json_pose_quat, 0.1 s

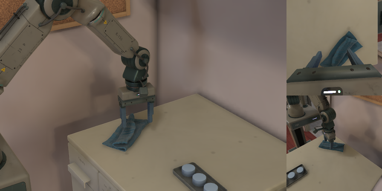R 575 -9 74, 0 0 -100, -98 19 0, 79. Camera -118 -1184 836, 47 77 -44, 85 -53 -1
{"arm": {"position": [0.575, -0.009, 0.074], "rotation": [0.001, -0.635, 0.773, 0.000], "gripper": 0.079}}

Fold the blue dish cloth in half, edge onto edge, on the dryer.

{"arm": {"position": [0.574, -0.001, 0.078], "rotation": [0.001, -0.565, 0.825, 0.000]}}
